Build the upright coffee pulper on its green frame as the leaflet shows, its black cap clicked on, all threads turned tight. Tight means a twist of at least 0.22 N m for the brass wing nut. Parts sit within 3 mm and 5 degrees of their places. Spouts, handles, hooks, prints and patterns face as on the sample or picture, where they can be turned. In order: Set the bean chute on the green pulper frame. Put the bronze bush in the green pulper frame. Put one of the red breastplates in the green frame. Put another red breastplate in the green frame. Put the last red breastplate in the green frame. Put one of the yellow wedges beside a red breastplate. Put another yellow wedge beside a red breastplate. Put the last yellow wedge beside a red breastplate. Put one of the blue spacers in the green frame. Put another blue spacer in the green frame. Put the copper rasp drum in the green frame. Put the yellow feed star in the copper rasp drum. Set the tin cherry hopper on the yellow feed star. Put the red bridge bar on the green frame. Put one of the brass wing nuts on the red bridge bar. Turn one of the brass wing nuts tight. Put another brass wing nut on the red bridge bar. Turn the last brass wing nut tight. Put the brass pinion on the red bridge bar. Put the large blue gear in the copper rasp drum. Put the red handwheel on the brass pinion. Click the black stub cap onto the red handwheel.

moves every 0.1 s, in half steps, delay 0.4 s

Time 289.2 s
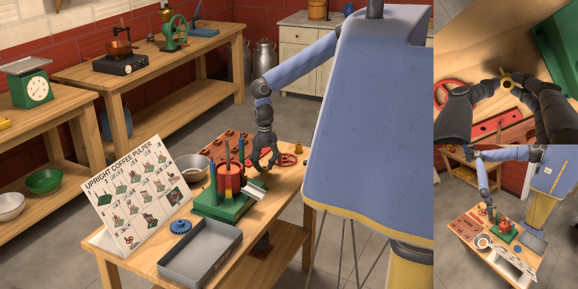C528 R541758668500600500407500463017t500479676i515519678m485519678e631625703

R502482496500496500500m500488496
R501466498500492500500
R499442497500486500500
R498422495500476500500e515468505
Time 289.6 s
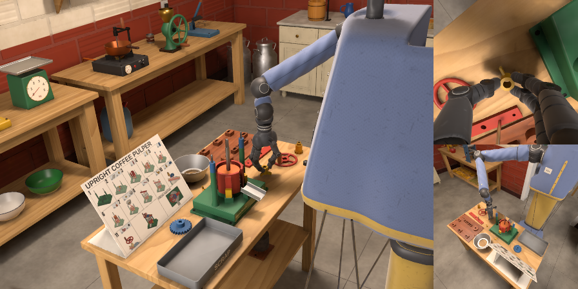C528 R541757668500600500407500463017t500480676i515519678m485519678e631625704

R497404492500466500500e513456506
R494392489500460500500
R491384485500456500500
R487384481501454498500
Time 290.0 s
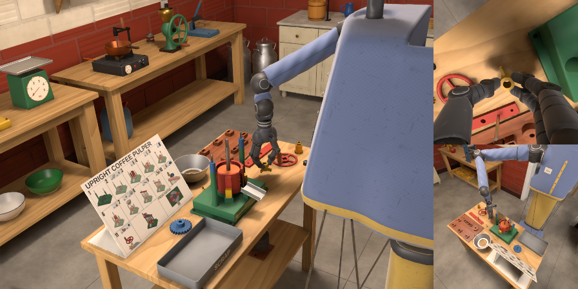C528 R541752668500600500409500459017t500480676i515519678m485519678e633622704

R482388477501452498500
R477392472499450497500e476462505
R476406470499454497500e467450505
R476422470501462498500e463444505
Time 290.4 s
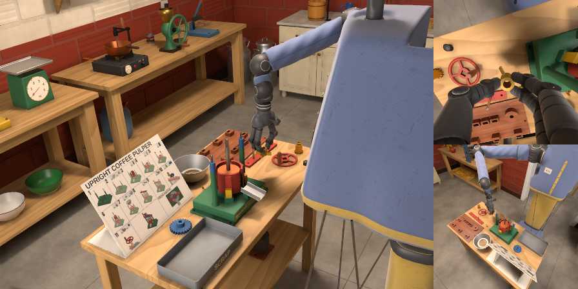C528 R539729667499600500424499435017t500480676i515519678m485519678e636614705

R474430469501464498500e462440501
R466426459501458498500e447436501
R456422446500452500500e437434499
R446426435498450499500e422436494
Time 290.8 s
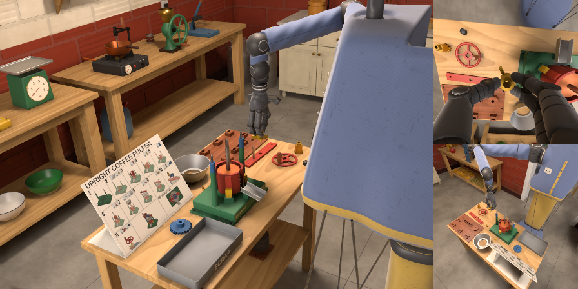C528 R535708662499600500451500413017t500480676i515519678m485519678e631605706

R436434426499450497500e406436491
R434448421501450498500e398430483
R429452418500452500500e395404471
R430462416500456500500e395386460
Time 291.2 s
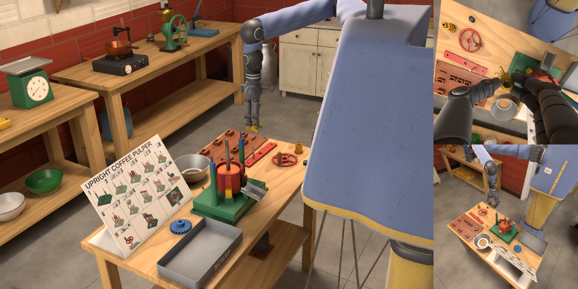C528 R528694654500600501479500402017t500480676i515519678m485519678e619592706

R433472420500460500500e396386448
R445494432500466500500e414432458
R456514446497472501500e435484474
R474530469497482501500e460516491
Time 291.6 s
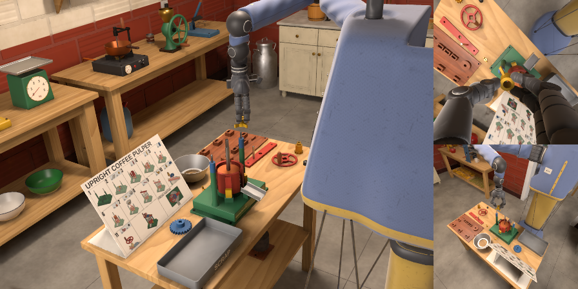C528 R514682639500600501515501401017t500480676i515519678m485519678e597575702

R490532489497492501500e484524502
R502522496
R504510495
hold
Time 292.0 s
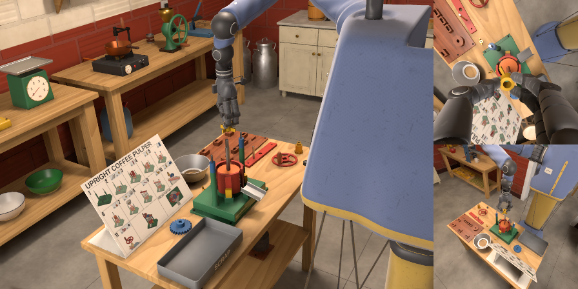C528 R502681625501600501540501408017t500480676i515519678m485519678e576558693

hold
R499496497
hold
hold
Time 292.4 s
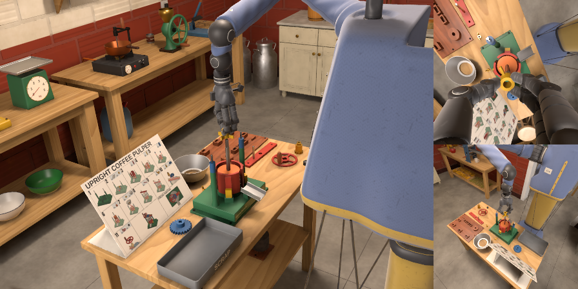C528 R501687624501600500543499410017t500480676i515519678m485519678e573561693

R502496496502498501500
hold
R500498496500500500500
hold
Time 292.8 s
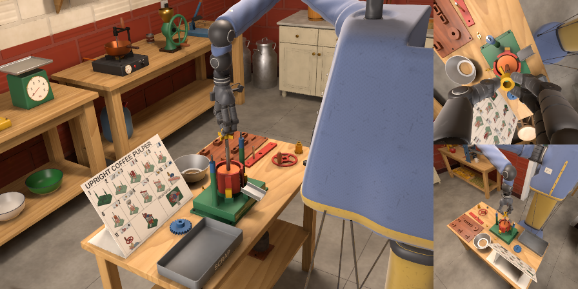C528 R500687624500600500543500410017t500480676i515519678m485519678e573562693

hold
hold
R504500495500498500500
R505502493499498497500
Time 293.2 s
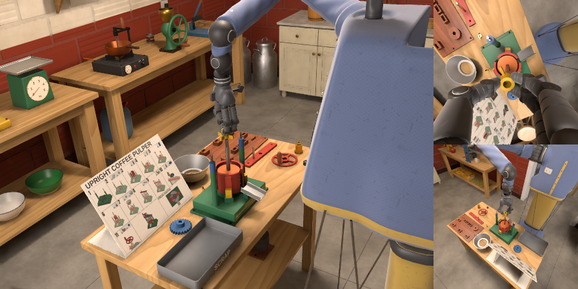C528 R500687624500600500544500410017t500480676i515519678m485519678e572562693

R503504493499498497500
R501506494
R502508496
R502508496
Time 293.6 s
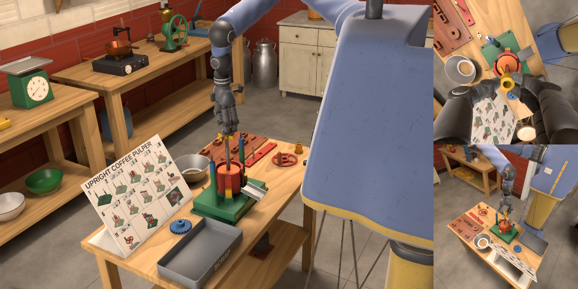C528 R501687623500600500544500410017t500480676i515519678m485519678e572562693

R502504496
R502500496
hold
hold
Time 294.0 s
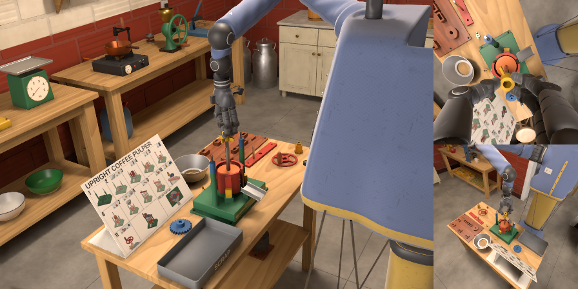C528 R501689623501600499545499411017t500480676i515519678m485519678e571563693

R501506498
R501516498
R501524498
R499526497
R500526496e495516502
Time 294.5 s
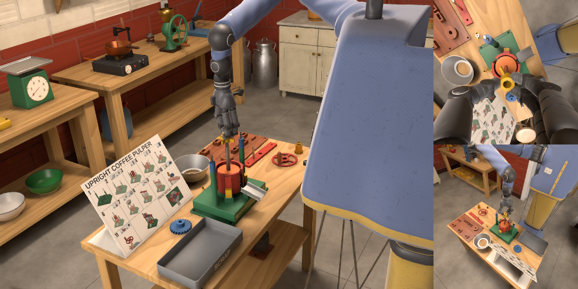C528 R501690623501600499545499411017t500480676i515519678m485519678e571564693

R502526496
R502530496
R502538496
R501550498
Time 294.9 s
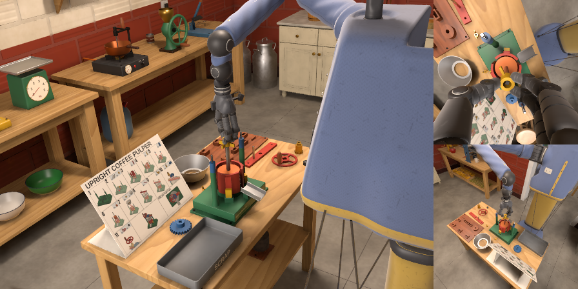C528 R501696623502600499545498411017t500480676i515519678m485519678e570567694

R501558498
R502558496i500490497m500487495e491538505
R502552496e492534503
R502542496e493530501
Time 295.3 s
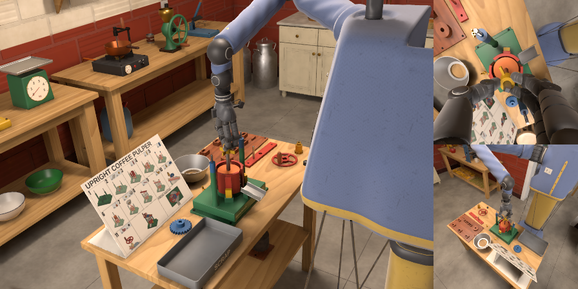C528 R501702623502600499545499411017t500480676i515519678m485519678e567572694

R502534496e497528503
R501526498e497522501
R499520497
R502510496
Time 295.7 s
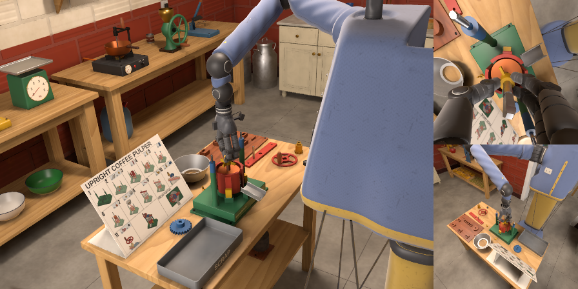C528 R501716623502600499545498411017t500480676i515519678m485519678e564579694

R502502496
hold
R501498498
hold
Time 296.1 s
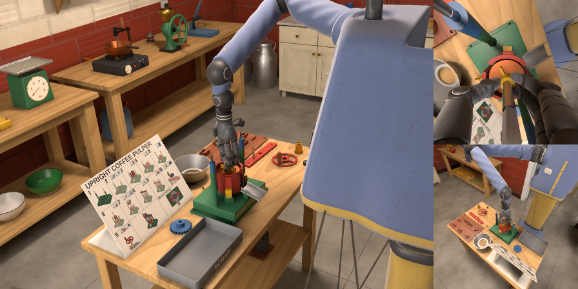C528 R501722623502600499545498411017t500480676i515519678m485519678e562584694

hold
Rt500510496i500493497m500491496
R502496496t500503499i500498499m500497499
Rt500499500i500501500m500501500
Rt500498500i500502500m500502500
Rt500497500i500503500m500503500
Rt500496500i500504500m500504500
Rt500493500i500509500m500508500
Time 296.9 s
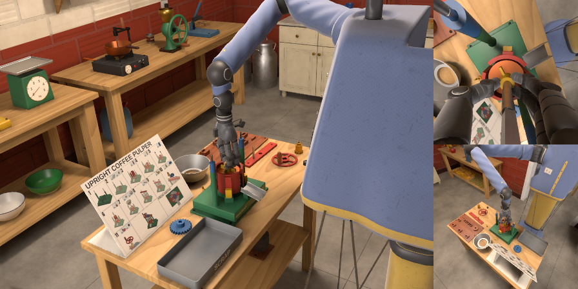C528 R501722623501600499545499411018t500479676i515519678m485519678e563584694

Ri500507500m500506500
hold
R499492497t500496500i500504500m500504500
R499466497t500489500i500511500m500512500
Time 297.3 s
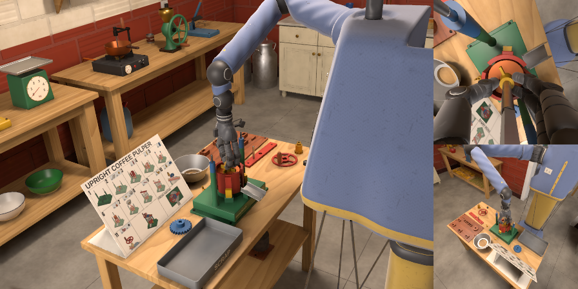C528 R501722623501600499545499411026t500475676i515523678m485523678e563584694

R501434498t500481500i500519500m500519500
R502406496t500475500i500525500m500525500e529444504
R501390498t500473500i500527500m500527500e532432501
R499384502t500473500i500528500m500528500e537430501
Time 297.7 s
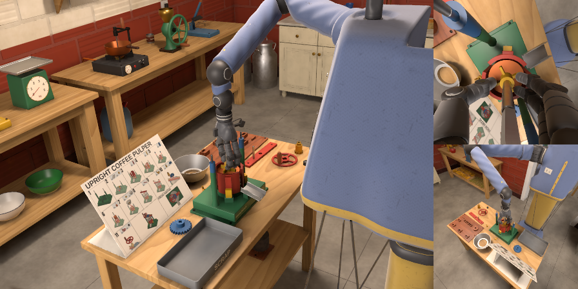C528 R501721623501600499545499411038t500469676i515530678m485529678e563584694

R499384506t500473500i500528500m500528500e539434500
R498384510501498498500t500472500i500527500m500528500e543438502
R497386516499496497500t500483500i500516500m500516500e545438498
R498386525498494499500t500491500i500511499m500511499e554440497
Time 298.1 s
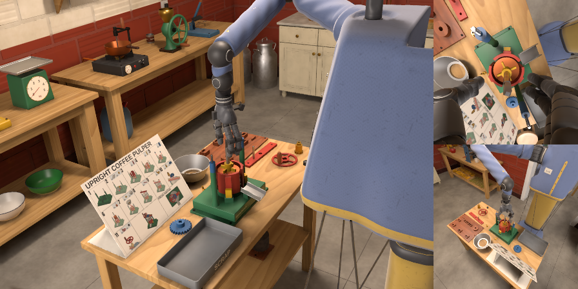C528 R501702623501600499545499411094t500440677i515557679m485557678e568573694

R496392538500494500500t500495499
R494410558t500497500
R490432581501496498500e556478507
R484468596501494498500e544470500
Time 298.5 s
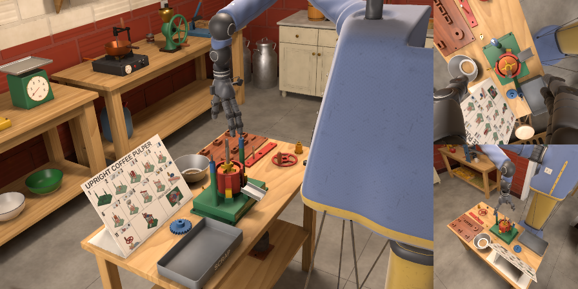C528 R501678627501600499547498412152t500411677i515587679m485587679e576559693

R476494603503494499500t500501500e527480499
R459510598504494500500e502500501
R440514587502494501500e478512499
R421516570502494501500e451510492
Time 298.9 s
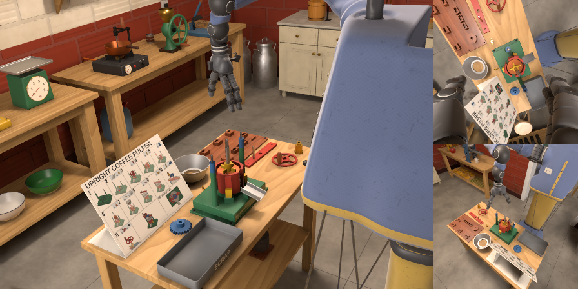C528 R499662641501600498550498413152t500407677i515591678m485591678e589551694

R409516554504494502500e430510485
R405530537504494502500e419516482
R411546524504494502500e419536486
R427570516504494502500e428556494
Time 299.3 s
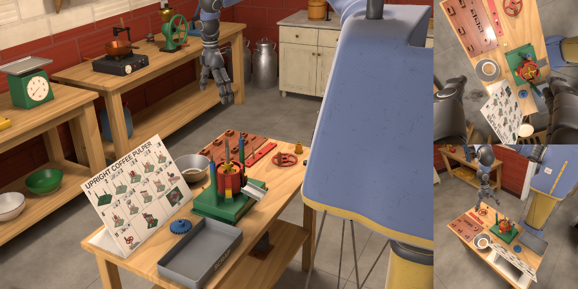C528 R489664661501600498554497416152t500408677i515591678m485591678e590548693

R445592511503494503500e437566499
R460606506503494503500e448564499
R471610502503494503500e454566499
R478612499501494503500e461566500
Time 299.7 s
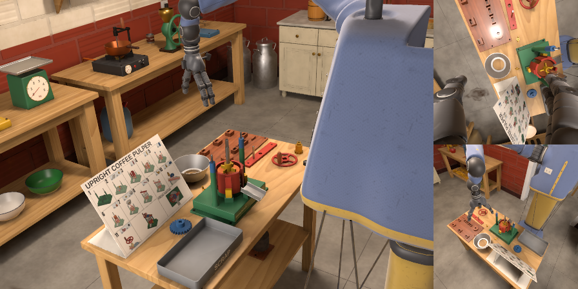C528 R473670669502600498557498418152t500408677i515591678m485591678e574551690

R484614497501494503500
R488614497501494503500
R492616499501494503500
R495616496501494503500e469572497
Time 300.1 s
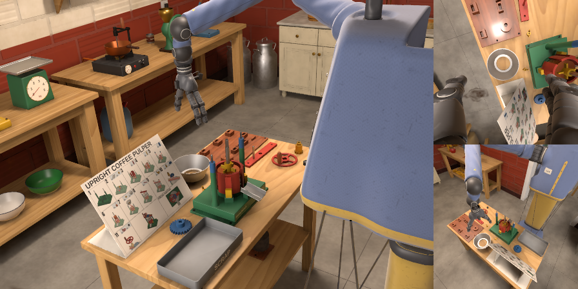C528 R462694672501600499561499421152t500408677i515591678m485591678e562563689

R495610496501494503500
R498598495e477574497
R501584494501498503500e488572501
R502562495501498503500
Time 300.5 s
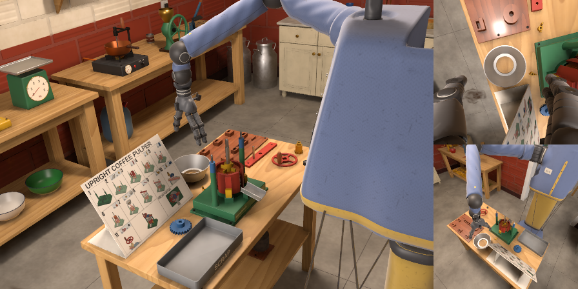C528 R460718673501600499565499424152t500408677i515591678m485591678e555577689

R502542496
R500526496
R500510496
hold
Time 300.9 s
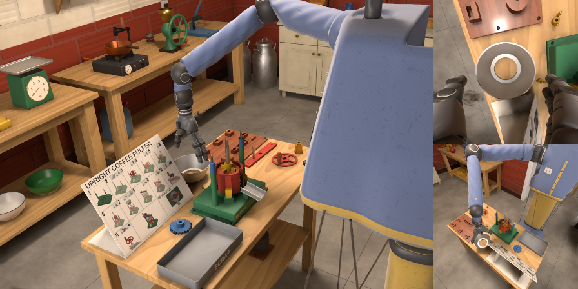C528 R459737673500600499567499425152t500408677i515591678m485591678e550590688

hold
hold
R501498498t500498499i500501500m500501500
Rt500492495i500508496m500508496
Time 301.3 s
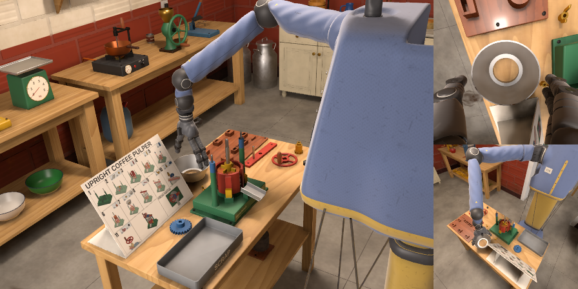C528 R459743672500600500567500426152t500408677i515591678m485591678e549595688

Rt500482488i500517490m500518490
Rt500476483i500524485m500524485
Rt500479484i500521485m500521485
Rt500488490m500513490
hold
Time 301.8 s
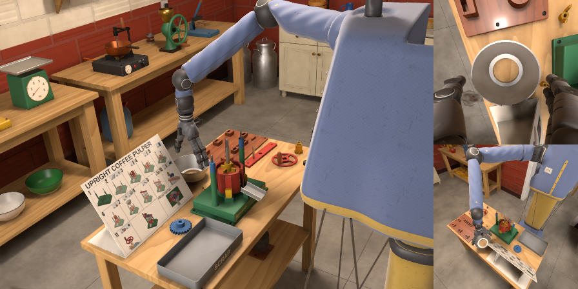C528 R459743673500600500567500426152t500404674i515594676m485594676e549595688

hold
hold
R502510496t500508506i500492505m500492505
R502524496i500489507m500488508
